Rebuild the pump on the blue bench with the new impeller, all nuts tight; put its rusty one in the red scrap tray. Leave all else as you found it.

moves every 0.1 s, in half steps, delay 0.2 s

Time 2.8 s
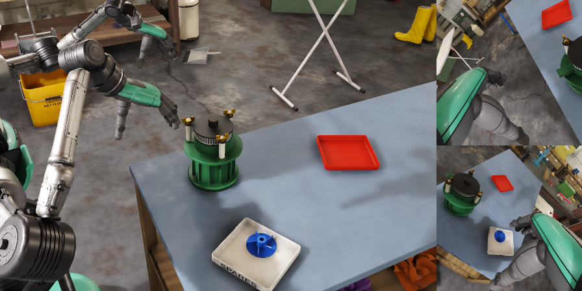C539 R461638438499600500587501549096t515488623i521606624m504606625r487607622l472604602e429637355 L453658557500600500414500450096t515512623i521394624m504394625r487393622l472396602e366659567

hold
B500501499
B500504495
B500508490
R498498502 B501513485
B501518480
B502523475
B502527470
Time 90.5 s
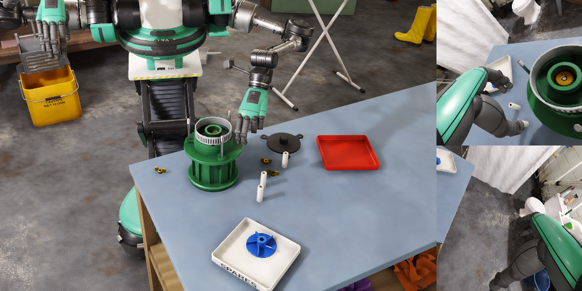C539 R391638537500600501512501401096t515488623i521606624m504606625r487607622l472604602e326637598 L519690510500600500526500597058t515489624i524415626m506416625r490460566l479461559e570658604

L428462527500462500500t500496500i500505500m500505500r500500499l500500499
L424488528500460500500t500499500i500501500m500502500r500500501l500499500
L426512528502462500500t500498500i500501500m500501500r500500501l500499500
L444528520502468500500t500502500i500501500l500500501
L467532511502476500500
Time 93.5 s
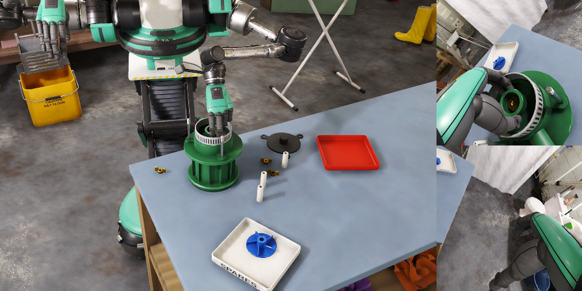C539 R391638537500600501512501401096t515488623i521606624m504606625r487607622l472604602e326637598 L498697518500600500482500598043t515481624i524423625m506424625r490460562l479461556e562661592

L500434502t505453480m499524491r500500497l500500498
L500428502
L498428502r500499497l500499498
L498428500
L500432500
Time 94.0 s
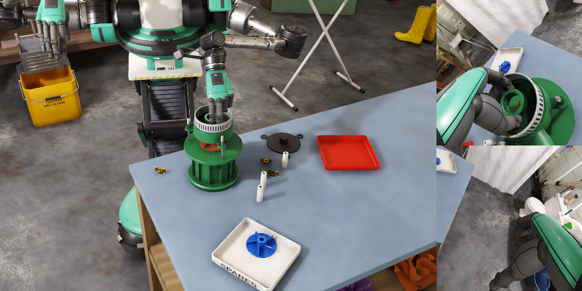C539 R391638537500600501512501401096t515488623i521606624m504606625r487607622l472604602e326636598 L498681518500600500482500598042t515481624i525423626m506424625r490460558l479460553e561656589

L510442497t506453480r500499499l500499499e498472494
L525458490e506478504
L550476480e515488517
L577488468500502500500r499499499e522496528
L597502459e527502536
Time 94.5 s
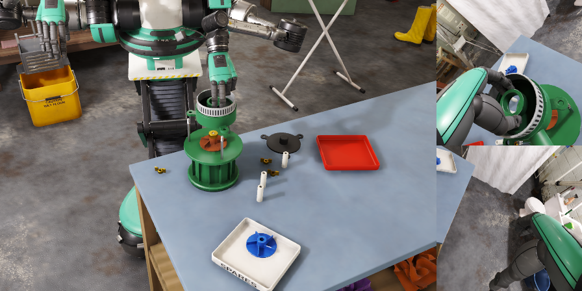C539 R391638537500600501512501401096t515488623i521606624m504606625r487607622l472604602e326636598 L502669516500600500482500598042t515481624i525423626m506424625r490459557l478458551e561651589

L606510456500502500500
L604522456
L600536458
L593552461500502500500
L589562463
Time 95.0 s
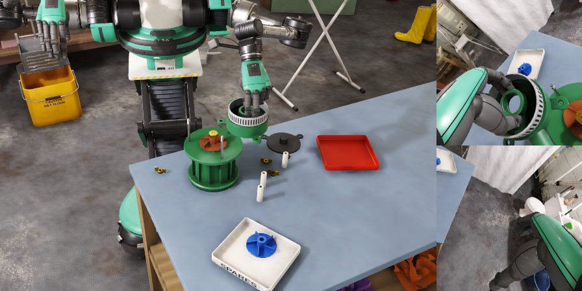C539 R391638537500600501512501401096t515488623i521606624m504606625r487607622l472604602e326636598 L527674505500600501483499599042t515481624i525423626m506424625r490458556l478458551e566653597

L583572464498502500500
L579578466
L573584470
L568588471500502500500e498520502
L564592473e494520496
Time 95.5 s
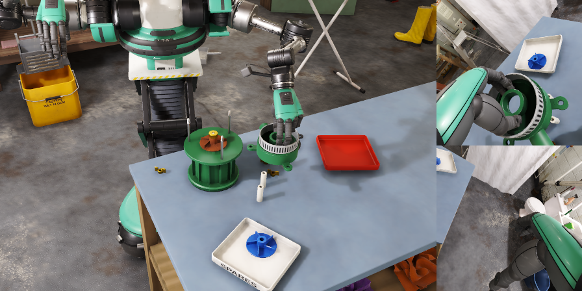C539 R391638537500600501512501401096t515488623i521606624m504606625r487607622l472604602e326636598 L549692496500600500485500599042t515481624i525423626m506424625r490458556l478458551e567659600

L562592473498502500500e489526489
L558590472e483526485
L556590474498502500500e480526478
L546582479
L529572488
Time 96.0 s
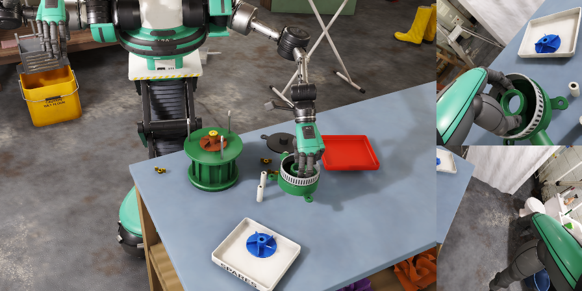C539 R391638537500600501512501401096t515488623i521606624m504606625r487607622l472604602e326636598 L565715489500600500486500599042t515481624i525423626m506424625r490458556l478458551e564664597

L513550493
L504532496
L500516500
hold
L498500502
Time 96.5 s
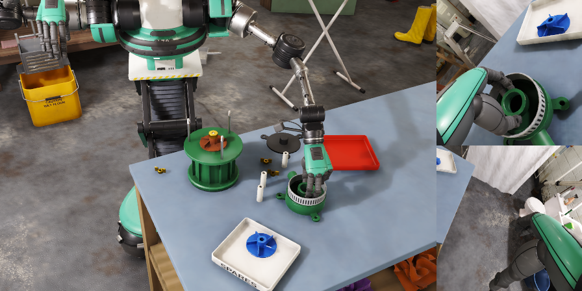C539 R391638537500600501512501401096t515488623i521606624m504606625r487607622l472604602e326637598 L569728487500600500487500599041t515481624i526423626m506426625r490458556l478458551e561669594

hold
Lt507453479i495527492m500521492r500499500l500500499
L500502500t505463487i496521495m500516495
Lt502487498i499507499m500506499l501500500
Lt499501500i501500500m500499500r500501500l500500501
Lt499501500i501499500m500499500
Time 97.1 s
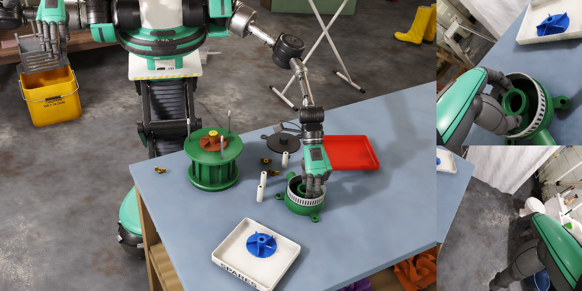C539 R391638537500600501512501401096t515488623i521606624m504606625r487607622l472604602e326637598 L569728487500600500487500599042t516481624i525423626m506426625r490457556l478458551e561669594

Lt499501500i500498500m500498500
Lt500501500i500498500m500498500
Lt500505500i500495500m500494500r500500501l501500501
Lt500507500i499494500m500491500r500502503l500500503
L500498500t500504500i498497500m501491500r500501506l501502505
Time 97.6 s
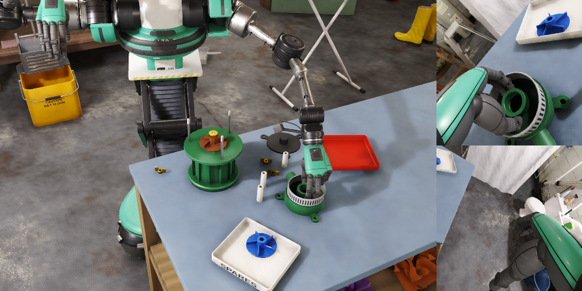C539 R391638537500600501512501401096t515488623i521606624m504606625r487607622l472604602e326637598 L569728487500600500487500599048t515484625i526420626m506423625r490458556l478458552e561669594

Li498501500m501492500r500501504l500501503
L500496500i499503500m501492500l501502504
L500480500m500493500r500500502
L500462500l501501503
L496448502500502500500i500500499m500499500r500500504
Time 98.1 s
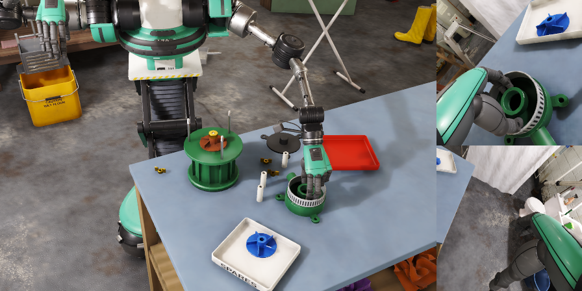C539 R391638537500600501512501401096t515488623i521606624m504606625r487607622l472604602e326637598 L569728487500600500487500599055t515487625i524417626m507415625r490460562l478461557e561669594

L485446507500504500500t500494500i500502500m500503500
L465440515500510500500t501479497i499508499m500511499r500499500l500500499
L446434524500514500500t500500499i500501500m500504500r500500501l501500500
L429428531500516500500t500507500m500503500
L421426534502516500500l500500501e518474521
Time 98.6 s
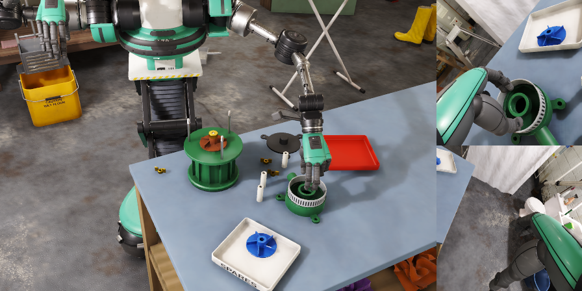C539 R391638537500600501512501401096t515488623i521606624m504606625r487607622l472604602e326637598 L564715489500600500491500600041t516477624i523422625m507418625r490459565l478461559e565664598

L417426536502518500500e515472515
L417428536502520500500t500501500
L415430538500518502500
L413432537500518502500
L411436537502518502500
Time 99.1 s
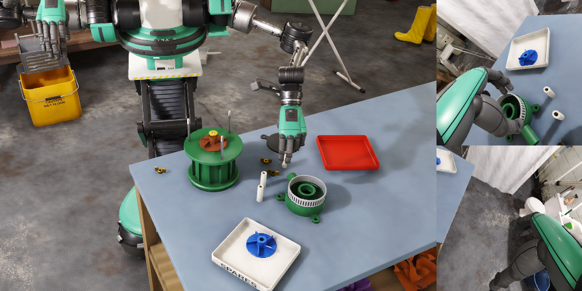C539 R391638537500600501512501401096t515488623i521606624m504606625r487607622l472604602e326636598 L545697497501600500506500600054t515488624i524419625m507419625r490460566l478461560e569659603

L407440539502520500500
L403450541502518500500
L400462542502518500500
L402484543502518500500e493494485
L407510541500518502500
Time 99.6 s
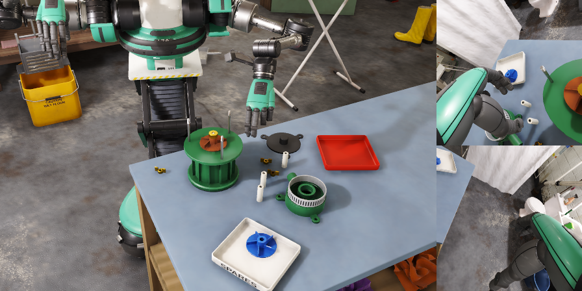C539 R391638537500600501512501401096t515488623i521606624m504606625r487607622l472604602e326636598 L521682507501600500521500598054t515488624i524419625m507419625r490460566l478461560e568656601

L413536537500516502500
L425552532502516502500
L448552522502512500500
L471544514500510500500
L490526505
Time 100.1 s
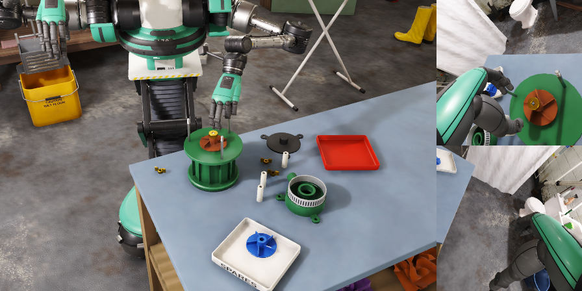C539 R391638537500600501512501401096t515488623i521606624m504606625r487607622l472604602e326636598 L500688517500600500535500594054t515488624i524419625m507419625r490460566l478461560e566659598

hold
L500500500
hold
hold
L500512500t500495500i500505500m500505500
L502524500
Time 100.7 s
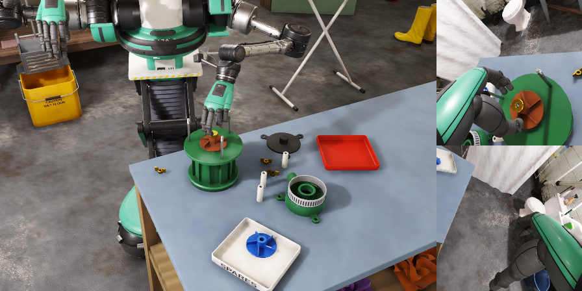C539 R391638537500600501512501401096t515488623i521606624m504606625r487607622l472604602e326636598 L498693518500600500538500592054t515488624i524419625m507419625r490460566l478461560e566661598

L502530502t500495500i500505500m500505500
L502524502t500496500i500505500m500504500
L500516502t500496500m500503500
Lt500490498i500505499m500505499r500500499l501500499
Lt500499500i500501500m500501500r500499500l501500500
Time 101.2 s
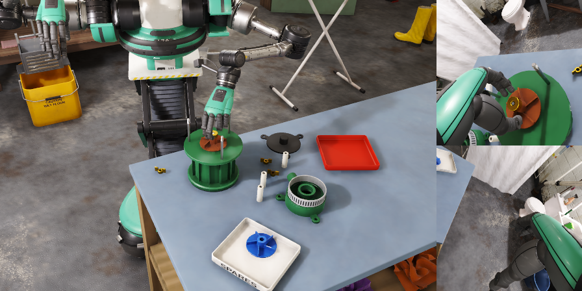C539 R391638537500600501512501401096t515488623i521606624m504606625r487607622l472604602e326636598 L498698518500600500538500592041t515482624i524426625m507425625r490460566l478461560e566663600

Lt500491498i499505499m500504499r500500499l500500499
Lt500503501i500498501m500499501r500500501l500500501
hold
Lt500502501i501500501m500501501
L500498498500498500500t500497500i500505500m500505500
L500498498500496502500t500495500i500506500r500500499l500500499
Li500506500m500505500
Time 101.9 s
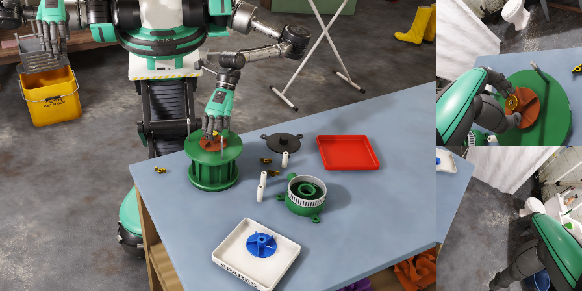C539 R391638537500600501512501401096t515488623i521606624m504606625r487607622l472604602e326636598 L498699518500600500538500593031t515476624i524430626m507430625r490460567l479461560e566663600

L500500500500496500500t500497500i500506500m500505500
L500500500500488500500t500497500i500506500m500505500
L498500502500476500500t500496500i500501500m500501500
L500500502500452500500t500499500i500502499m500501499
L500500502500426500500t501489497i499508497m499507497r500500499l501500499e478502468
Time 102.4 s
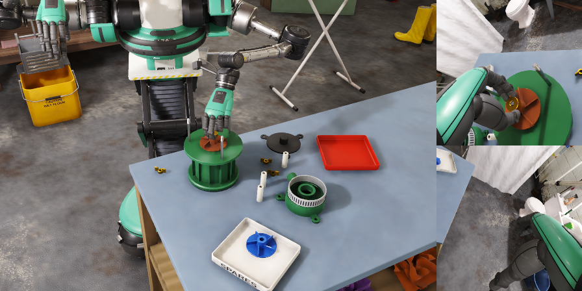C539 R391638537500600501512501401096t515488623i521606624m504606625r487607622l472604602e326636598 L498699517500600500529500596021t515472624i524436626m507435626r490460566l478461559e566663599

L500500500500404498500t502479493i498514496m499513495r500500497l501500497
L498500500502390498500t503472489i497517494m499517493
L498498500500382500500r500500497l501500497
L498498502500386500500t503472488i497516494m499516493r500500497l501499497e424502424
L498498502500410498500e439484439
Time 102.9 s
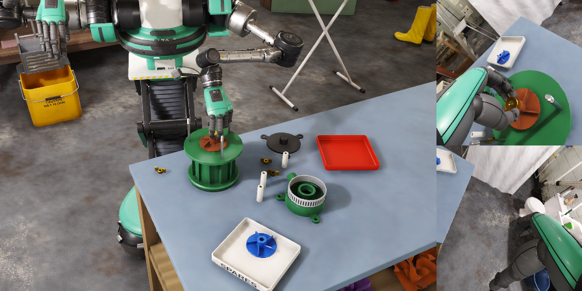C539 R391638537500600501512501401096t515488623i521606624m504606625r487607622l472604602e326636598 L497699517499600500450499587017t516469624i524439625m506436625r490460563l479461556e555666586

L498498502502438498500r500500497l500500498e461464457
L500498502502468498500t503472489l500500498
Lr500499497e493482489
L500498502502498500500
Ll500499499
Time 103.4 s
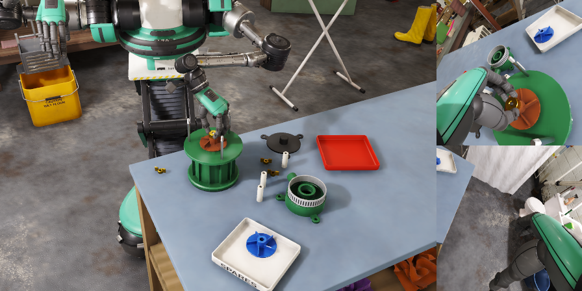C539 R391638537500600501512501401096t515488623i521606624m504606625r487607622l472604602e326636598 L497699517500600500415500553016t516469624i525439625m506436625r490460558l479460553e546661577

hold
Lt501485496i498508498m500509497
Lt501500500i500501500m500501500l500501501
Lt500501500i500499500m500499500
Lt500501500i500499500m500499500
Lt500501499i500498499m500498499
Lt500502499i500498499m500498499
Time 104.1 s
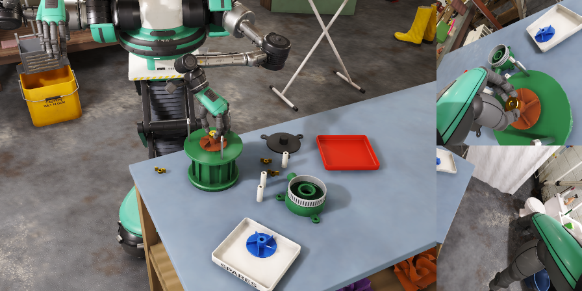C539 R391638537500600501512501401096t515488623i521606624m504606625r487607622l472604602e326637598 L497699517500600500415500553021t516471624i525436626m506434626r490459557l478460553e546661577

Lt500507500i499491499m500492499r500500503l501500502
L500500500i499491500m500493500r500501503l501500504
Lt499505501i499494501m500497501l501501503
Lr500500505l500501503
L503500488i499501500e498490498
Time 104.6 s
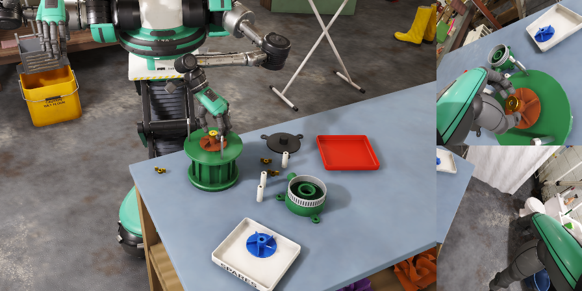C539 R391638537500600501512501401096t515488623i521606624m504606625r487607622l472604602e326637598 L497699517500600500415500553036t516478624i524427625m506427625r491460560l479461556e546661577

L509500467l500500502e495476492
L519498457r500500502e499466492
L531498464l500500501e510466501
L541498485l500500501e523474514
L545498512t499496499e534486525
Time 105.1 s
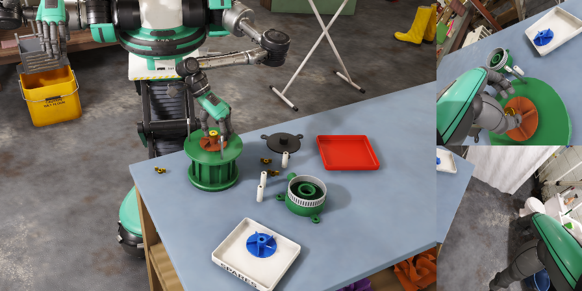C539 R391638537500600501512501401096t515488623i521606624m504606625r487607622l472604602e326637598 L500699511500600501416499553039t516482625i523428625m506428626r491460565l479462558e546656576

L533500535l500499501
L516500549t490495499e526498522
L490500549e511486509
L463500535t487508501e491476491
L451500508t493511502e474474476
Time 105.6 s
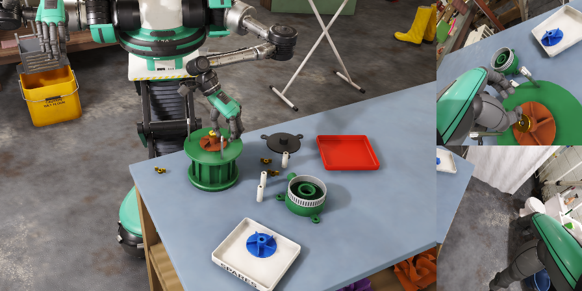C539 R391638537500600501513501401096t515488623i521606624m504606625r487607622l472604602e326636598 L506698516500600500415500552025t516468622i523428625m506428626r491460565l478461560e553653581

L456500479t496510502e466478471
L479500460t501506501e472488478
L505498456500500500500t504501500e485492489
L530500470t505498500
L545500489t505496500
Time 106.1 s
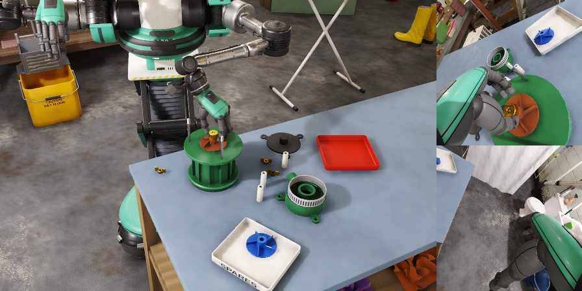C539 R390638537500600501512501401096t515488623i521606624m504606625r487607622l472604602e326636598 L498698512500600501415500553039t511482624i523428625m506428626r491460565l478461560e546648575

L545498512t502494499
L534500533t497493499
L512500547t491494499
L488500549
L465500533t489507501
